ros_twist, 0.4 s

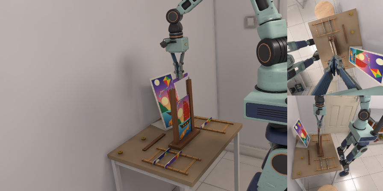R 458 13 354, 0 0 -100, 100 1 0, 1. Base. Camera -227 1105 703, 61 -72 -32, -78 -61 -12

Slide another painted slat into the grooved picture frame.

twist: {linear: {x: 0.000, y: 0.000, z: -0.088}, angular: {x: 0.00, y: 0.00, z: 0.00}}
gripper: {position: 0.000}
cmd_vel: {linear: {x: 0.000, y: 0.000}, angular: {z: 0.000}}
